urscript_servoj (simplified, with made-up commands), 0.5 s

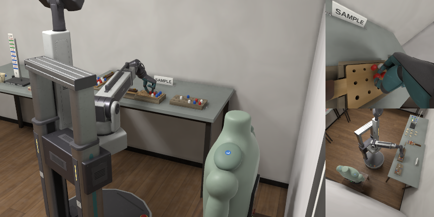R joints -28 98 61 -30 -75 55, 629 223 839, 0 0 -100, 91 -42 0, 0, tips 14 36 120, 16 66 123, 7 32 70, -7 29 65, -17 31 57. Torso joints 465. Base. Camera -931 -1347 1673, 67 62 -40, 69 -73 2
servoj([-0.4937, 1.7090, 0.061, -0.5170, -1.3163, 0.9556])
rq_move(255)
set_thumb([0.014, 0.036, 0.120])
set_index([0.016, 0.066, 0.123])
set_middle([0.007, 0.032, 0.070])
set_ring([-0.007, 0.029, 0.065])
set_little([-0.017, 0.031, 0.057])
set_torso([0.465])
set_base([0.000, 0.000, 0.0000])

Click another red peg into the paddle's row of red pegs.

servoj([-0.3354, 1.7552, 0.069, -0.4469, -1.2855, 0.7898])
rq_move(230)
set_thumb([0.014, 0.028, 0.121])
set_index([0.015, 0.068, 0.123])
set_middle([0.007, 0.035, 0.082])
set_ring([-0.008, 0.030, 0.071])
set_little([-0.017, 0.032, 0.067])
set_base([0.000, 0.000, 0.0001])
